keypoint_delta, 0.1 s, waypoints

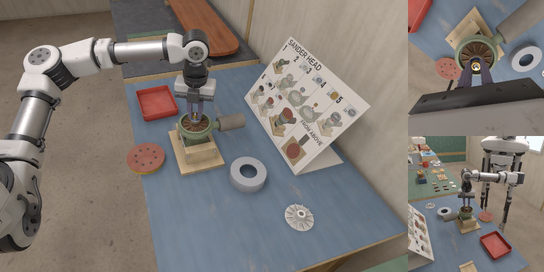R -13 543 609, -1 100 0, 99 1 -15, 19. Base. Camera 1512, 2 73 69, 100 -3 0

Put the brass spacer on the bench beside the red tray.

R498474504518501497482500503 B500500500
